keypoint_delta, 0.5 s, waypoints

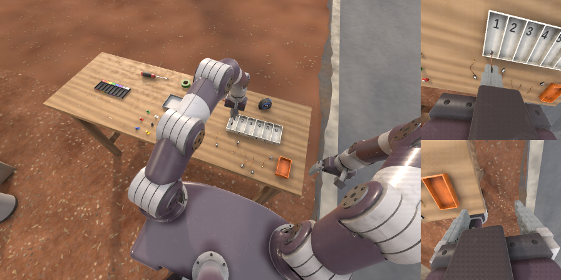R 484 719 241, 0 100 0, 93 0 -36, 94. L 116 699 555, 0 100 0, 95 0 -32, 2. Camera 836, 0 86 50, 100 0 0

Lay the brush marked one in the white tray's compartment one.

R500500500500500500500500500 L501528502503501495495501499
